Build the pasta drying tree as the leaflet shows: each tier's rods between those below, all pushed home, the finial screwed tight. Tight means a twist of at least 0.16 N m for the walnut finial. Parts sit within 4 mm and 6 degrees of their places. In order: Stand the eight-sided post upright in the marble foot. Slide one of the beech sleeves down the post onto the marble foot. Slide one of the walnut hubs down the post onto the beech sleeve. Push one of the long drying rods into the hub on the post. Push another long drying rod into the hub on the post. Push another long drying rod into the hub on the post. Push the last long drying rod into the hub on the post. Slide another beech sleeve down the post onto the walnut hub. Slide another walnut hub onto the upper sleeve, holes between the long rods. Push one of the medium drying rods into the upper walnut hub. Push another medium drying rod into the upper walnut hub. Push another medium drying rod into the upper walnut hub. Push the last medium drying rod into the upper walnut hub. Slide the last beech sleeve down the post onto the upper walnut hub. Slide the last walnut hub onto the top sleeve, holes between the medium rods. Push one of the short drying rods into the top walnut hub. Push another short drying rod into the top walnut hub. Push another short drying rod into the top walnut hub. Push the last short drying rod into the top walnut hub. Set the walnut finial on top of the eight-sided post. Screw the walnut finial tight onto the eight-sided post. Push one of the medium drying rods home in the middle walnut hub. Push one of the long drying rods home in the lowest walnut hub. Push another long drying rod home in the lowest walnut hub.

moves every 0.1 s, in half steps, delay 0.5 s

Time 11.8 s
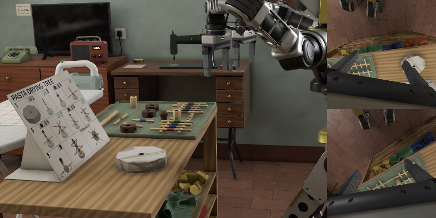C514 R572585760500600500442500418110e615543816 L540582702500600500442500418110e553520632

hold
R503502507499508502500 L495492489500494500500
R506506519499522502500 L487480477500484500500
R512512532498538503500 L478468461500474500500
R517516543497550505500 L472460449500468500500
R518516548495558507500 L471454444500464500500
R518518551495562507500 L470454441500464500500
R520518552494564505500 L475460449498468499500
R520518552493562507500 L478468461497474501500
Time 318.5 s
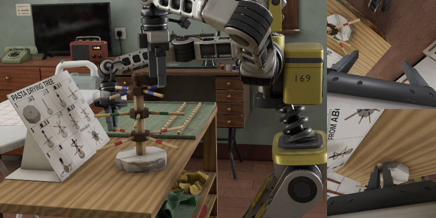C514 R451626695508588453575526561009e514566743 L492566598500600500520500402110e543527550

R503500502500504500500
R502500504500504500500
R502500504
R502500501500502500500
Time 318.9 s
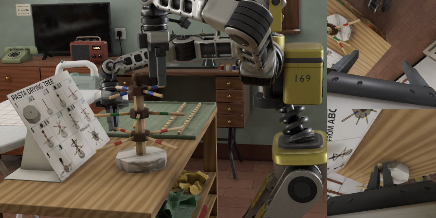C514 R452626696507588453576526559009e515565745 L492566598500600500520500402110e543527550

R500500500
R497500498500498500500
R495500497500494500500
R493500495500494500500
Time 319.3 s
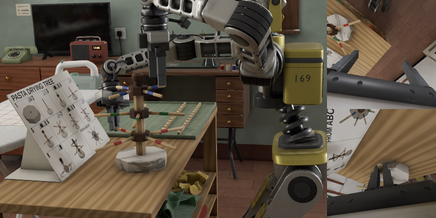C514 R452626696506588453578526558009e515565747 L492566598500600500520500402110e543527550

R495500497500494500500
R498500496
hold
hold
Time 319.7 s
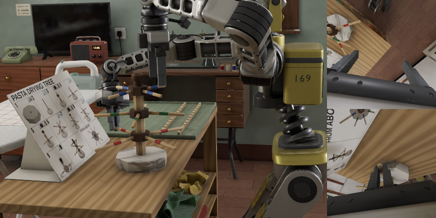C514 R452626696506588453577526558009e515565747 L492566598500600500520500402110e543527550

R500500500500500500521
hold
hold
hold
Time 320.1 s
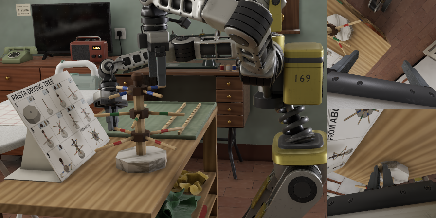C514 R451626695508588453575526561009e514566744 L492566598500600500520500402110e543527550

R498498503
R493484517
R491468535498496503500
R505460549498484513500
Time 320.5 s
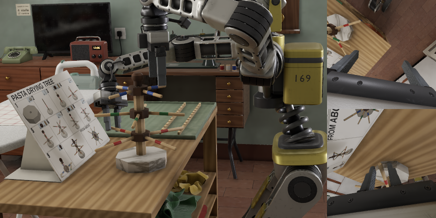C514 R451626695508588453575526561030e514566744 L492566598500600500520500402110e543527550

R526460557499470523500e533462579
R550462558499458533500
R568466554498450538500
R586476534500446539500
R597486513502444540500
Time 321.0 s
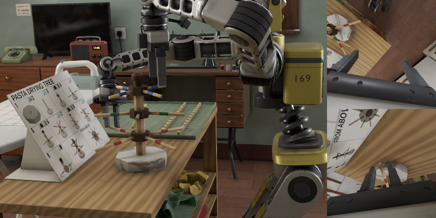C514 R450623699507588453574527561030e515565745 L492566598500600500520500402110e543527550

R603496491503444541500
R605504475503444541500
R602510461506444541500
R597514450507446539500
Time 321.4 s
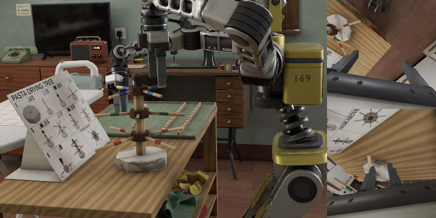C514 R459615711501588453546541579030e525557764 L492566598500600500520500402110e543527550

R590518443508448537500
R582520440508450534500e505496503
R564516449507460529500
R545510463505472521500
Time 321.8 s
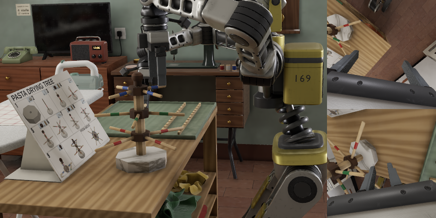C514 R481613710492589454497546589030e541556781 L492566598500600500520500402110e543527550

R525506481502484511500
hold
hold
hold
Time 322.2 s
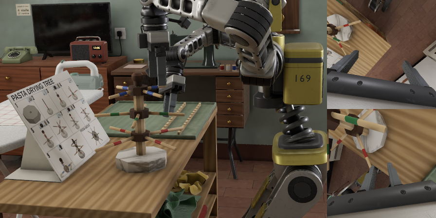C514 R500617699484588455452533581030e546556784 L492566598500600500520500402110e543527550

hold
R497520486501504498500
R495540475501506498500
R494542477
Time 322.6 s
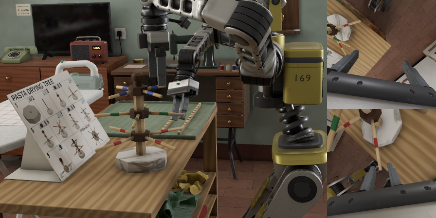C514 R506618694481587455438525574030e545556784 L492566598500600500520500402110e543527550

R494530484
R497516491
hold
hold
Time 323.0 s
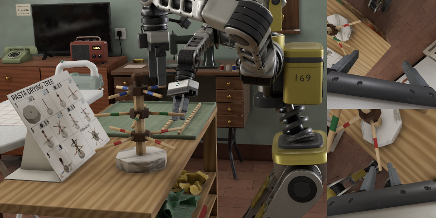C514 R506620693481587455439526575030e544556783 L492566599500600500520500402110e543527550

R500500500500500500470
hold
hold
hold
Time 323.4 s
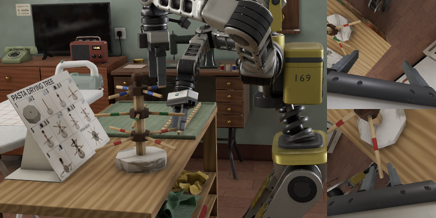C514 R505627689481587455440526576030e539560780 L492566598500600500520500402110e543527550

hold
R498500503500498500500
R497500505500496500500
R495500507500494500500
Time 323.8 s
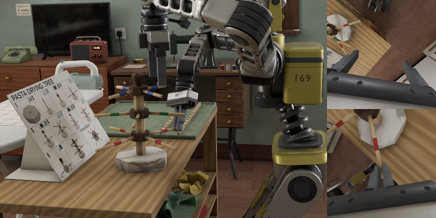C514 R505627689481587455440526576009e539560779 L492566598500600500520500402110e543527550

R495500507500494500500
hold
hold
hold
hold
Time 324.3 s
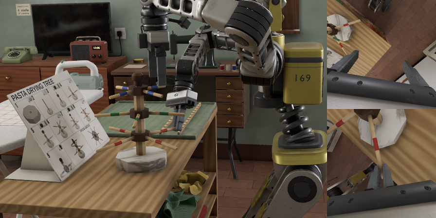C514 R504627690482587455438526574009e539560780 L492566598500600500520500402110e543527550

R500500500500500500521
hold
hold
hold
R506492509
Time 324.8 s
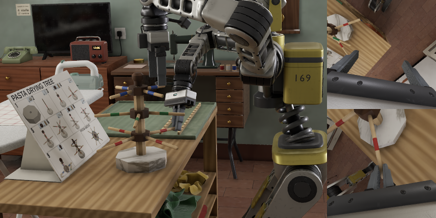C514 R504627690483587455437526573009e540560780 L492566598500600500520500402110e543527550

R517478524
R527460538e549474531
R533446547
R533434551503500499500
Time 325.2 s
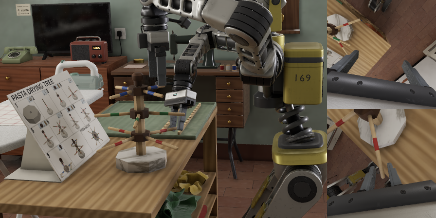C514 R504627690483587455437526573030e540560780 L492566598500600500520500402110e543527550

R529424554507500497500
R522414554515500493500
R511404551525500488500
R501408544531500487530
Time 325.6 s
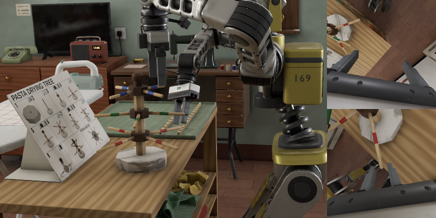C514 R508621696483587454437526573030e545557784 L492566598500600500520500402110e543527550

R499424533527498489500e490446483
R500452522517500492500
R499478509
R499496502
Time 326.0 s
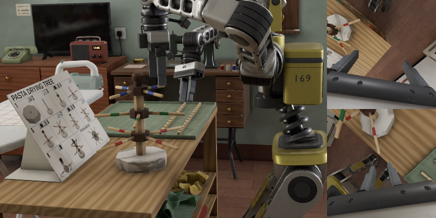C514 R514604708485591461438522575030e559551790 L492566599500600500520500402110e543527550

hold
hold
R500500500
hold
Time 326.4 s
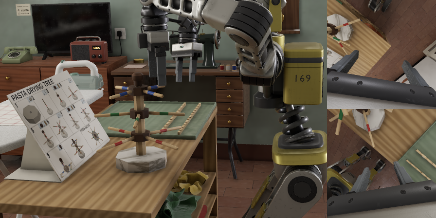C514 R514590714491597476439513578060e559541787 L492566598500600500520500402110e543527550

hold
L483518510504496501460
L463538523510490500460
L442558535516484499460
L429570543520480499460
L421576548522478500460
L417578550524478500462
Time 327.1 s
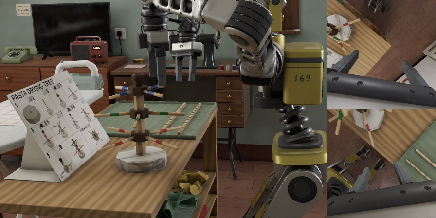C514 R514590714491597476439513578060e558541787 L491567599500600501520501402109e543527550

L416580552524478500500
L419582551524478500500
L426582556524480497500
L435584560524480497500
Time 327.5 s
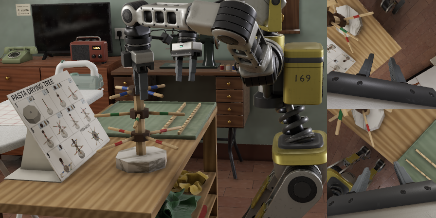C514 R513590714491597477439513578060e558541787 L476582608500599514534513407029e532527555

L448586566521480497500
L463584564520482499500
L477566555514486500500
L489546541512490501500
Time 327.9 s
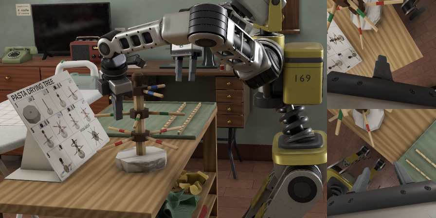C514 R514590714491597477439513578060e558541787 L460599619499595531548527417000e518529562

L497522522
L500508507
hold
hold
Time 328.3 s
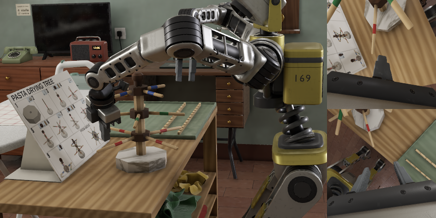C514 R513590714491597477439513578060e558541787 L452615630497591542558536427000e508535568

L499520509
L498540518
L496544519
L493534517
L492520512
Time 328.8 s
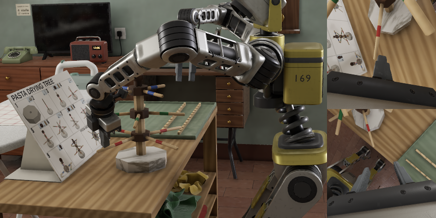C514 R513590714491597476439513578060e558541787 L451619634495589545560539430000e504538570

L492506509
L493500507
L494500505
L495500504
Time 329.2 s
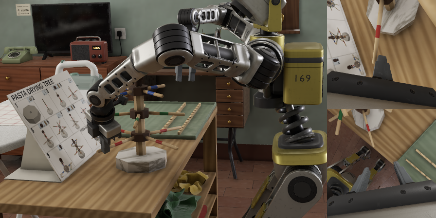C514 R513590714491597476439513578060e558541787 L450626637496589545560539430000e501540573

L497500505
hold
hold
hold
